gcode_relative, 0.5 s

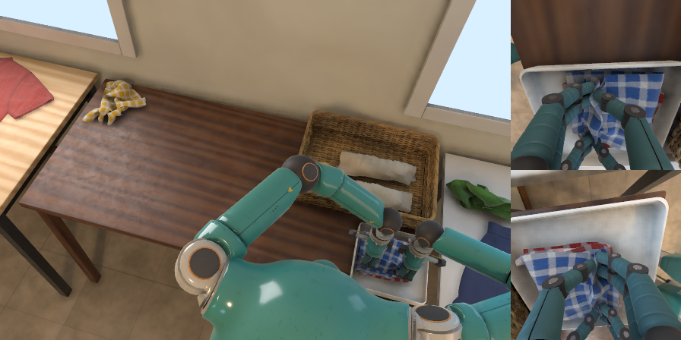R 355 -265 792, -1 1 -100, -100 7 1, 0, tips 0 -8 146, 12 7 147, -12 7 148. L 364 -157 791, -1 0 -100, 100 -9 -1, 0, tips 0 4 146, 12 -9 147, -12 -10 148. Base. Camera -285 38 2050, 56 15 -81, 28 -96 2

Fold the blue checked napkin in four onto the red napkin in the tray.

T1 G91 G1 X-0.7 Y-0.3 Z-0.6 A0.0 B0.0 C0.0 S0.3
T2 G91 G1 X-0.1 Y-0.2 Z-1.3
